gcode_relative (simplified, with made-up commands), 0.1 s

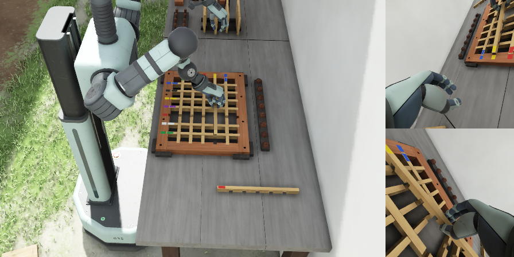R 422 21 71, 7 -11 -99, 99 9 6, 7, tips 13 30 104, 20 50 105, 4 49 105, -9 36 47. L 428 407 152, 0 1 -100, -91 42 0, 18, tips 12 -24 104, 20 -54 105, 5 -54 105, -8 -34 55. Base. Camera 369 -1045 1160, -2 65 -76, 100 4 1

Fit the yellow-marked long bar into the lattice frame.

T1 G91 G1 X0.7 Y0.3 Z-5.0 A1.4 B1.1 C-1.0 S0.0
T1 M100 (thumb) -1.0 -1.0 0.0
